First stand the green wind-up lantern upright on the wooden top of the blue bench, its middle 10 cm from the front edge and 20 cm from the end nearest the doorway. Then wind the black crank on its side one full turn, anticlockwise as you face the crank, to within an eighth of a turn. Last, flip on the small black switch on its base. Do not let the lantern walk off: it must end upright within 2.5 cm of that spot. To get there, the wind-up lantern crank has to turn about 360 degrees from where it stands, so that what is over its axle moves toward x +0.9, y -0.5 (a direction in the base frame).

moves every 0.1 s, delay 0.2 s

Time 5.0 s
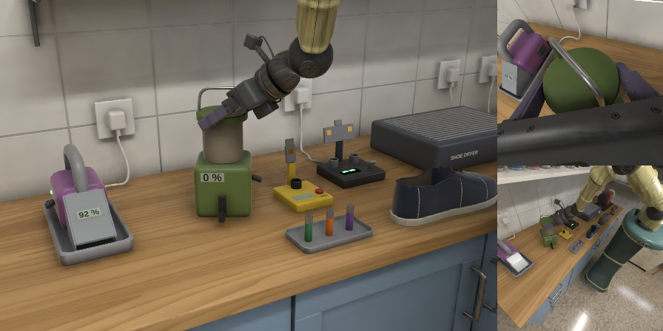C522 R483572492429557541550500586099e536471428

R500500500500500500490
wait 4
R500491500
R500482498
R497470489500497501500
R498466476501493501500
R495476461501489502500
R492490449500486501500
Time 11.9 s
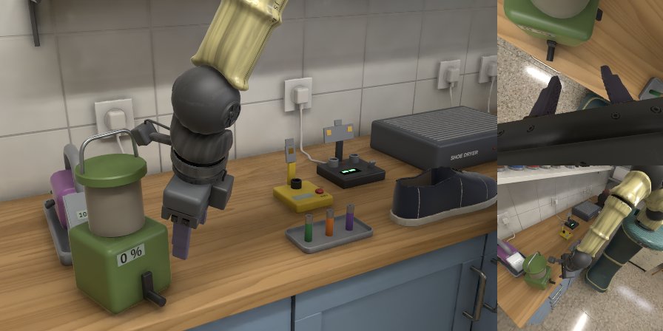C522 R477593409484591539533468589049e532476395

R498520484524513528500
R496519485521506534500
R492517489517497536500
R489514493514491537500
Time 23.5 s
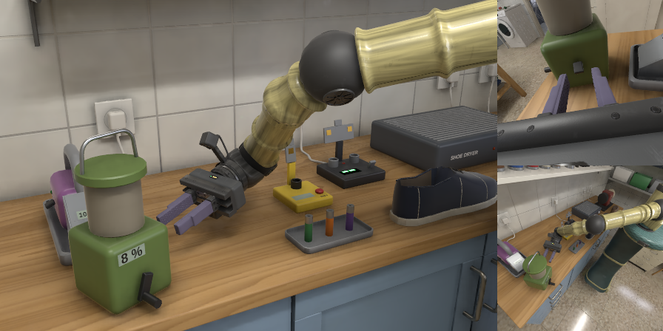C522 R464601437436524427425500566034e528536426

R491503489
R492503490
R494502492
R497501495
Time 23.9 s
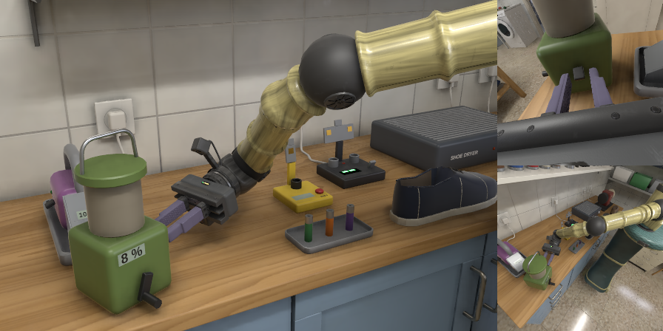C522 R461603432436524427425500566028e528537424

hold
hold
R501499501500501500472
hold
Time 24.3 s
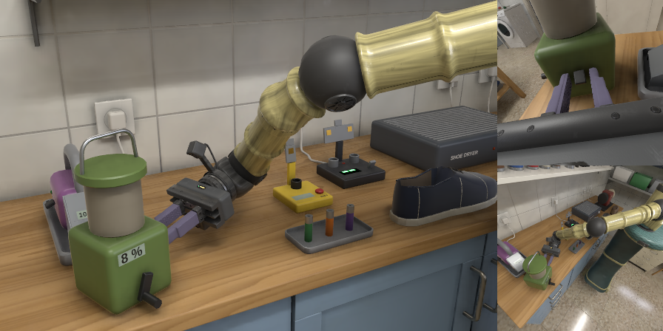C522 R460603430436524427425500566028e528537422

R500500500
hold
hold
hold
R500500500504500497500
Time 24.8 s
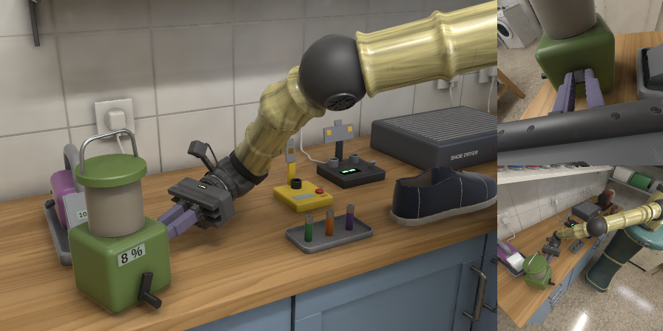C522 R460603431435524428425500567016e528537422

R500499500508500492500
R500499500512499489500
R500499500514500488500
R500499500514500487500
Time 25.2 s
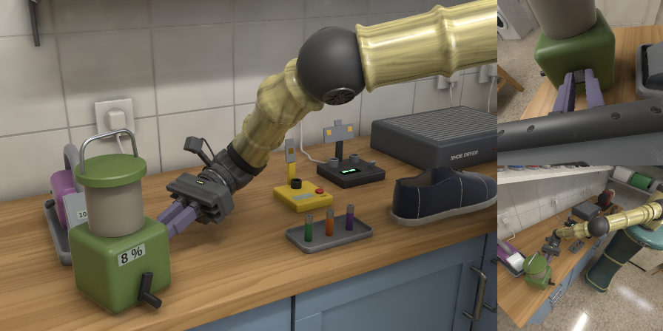C522 R460603431438535430425500567016e527534419

R500499500514500487500
R500499500514500487500
R500499500514500488500
R500499500512500489500
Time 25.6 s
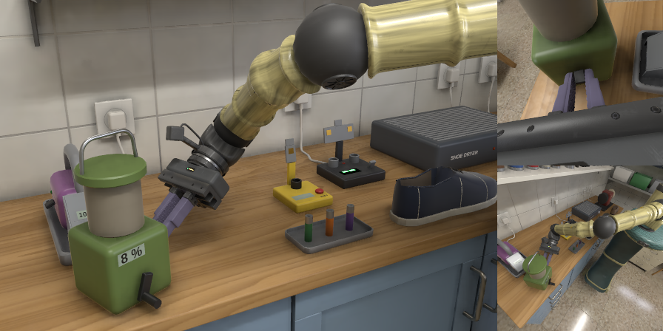C522 R460602431447560440425500567016e525527409

R500499499510499492500
R500500499505499496500
hold
R500501500500500500500
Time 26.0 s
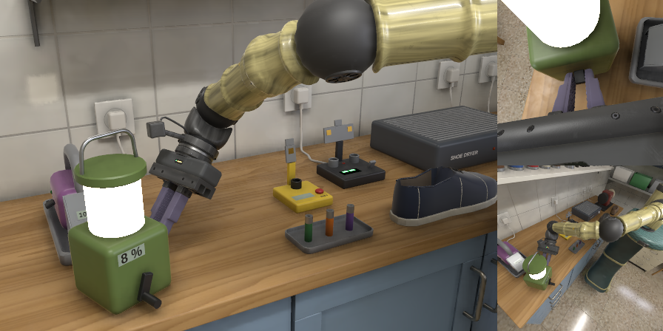C522 R460601431457576452425500567016e524523400

hold
R500501500500500500514
hold
hold
hold
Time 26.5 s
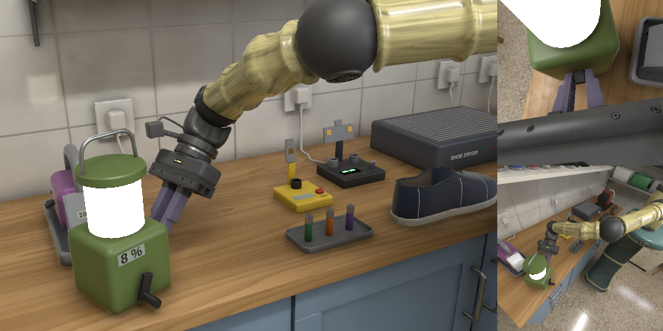C522 R460601431457576452425500567027e524523400

R501498501
R505495505
R510490511500500500540
R516483519499502501540
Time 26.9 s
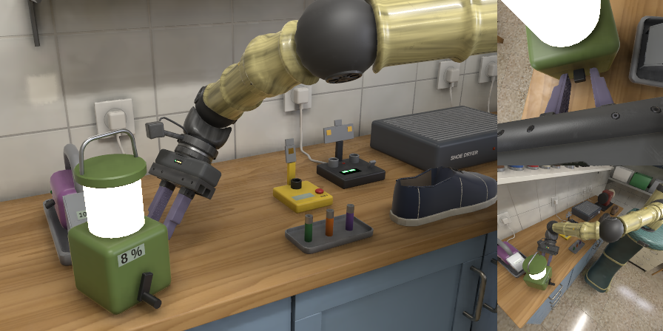C522 R460601431457576452425500567030e524523400

R520475524497506503540
R519470523495509506540
R517469521494512508526
R514472519493512507500
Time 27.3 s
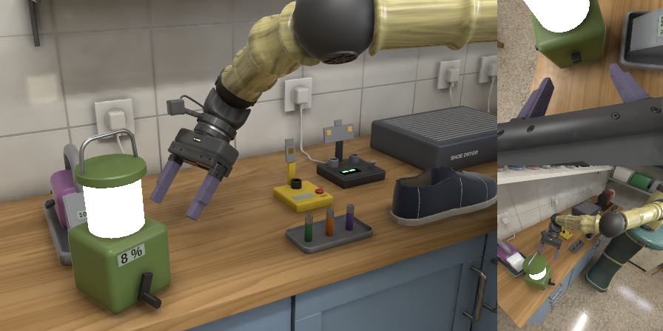C522 R468593440452574453430499571094e524518402

R511476516494510506500
R508482511496507505500
R505488507497505503500
R503494503
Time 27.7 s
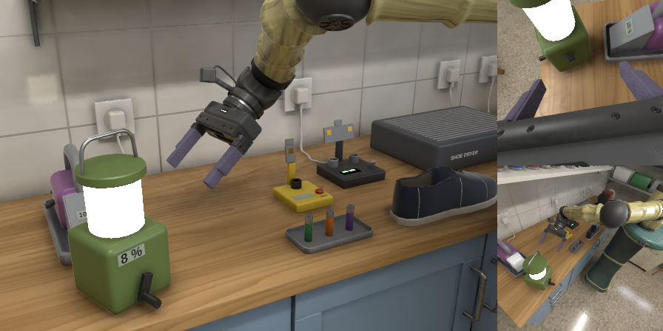C522 R473581448437564456442499582110e524508405

hold
hold
R500500500
hold
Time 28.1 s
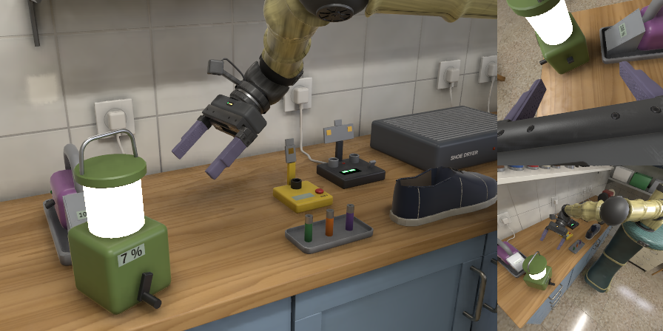C522 R474579449434562456445500583110e524506406

hold
hold
hold
hold
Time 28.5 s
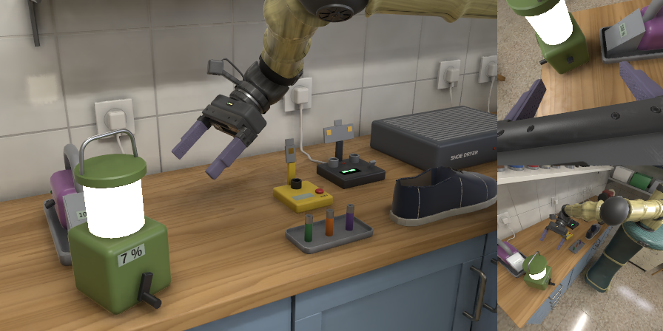C522 R474579449435562456445500583110e524506406

hold
hold
hold
hold
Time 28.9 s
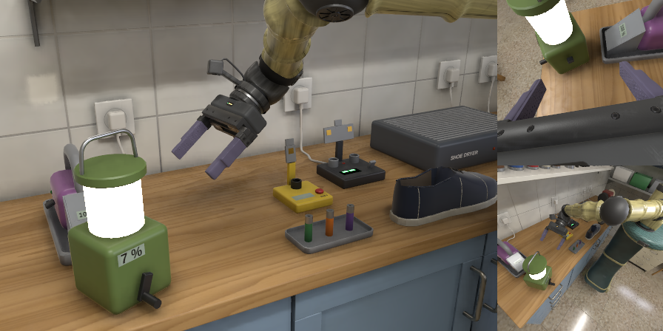C522 R474579449435562456445500583110e524506406

done
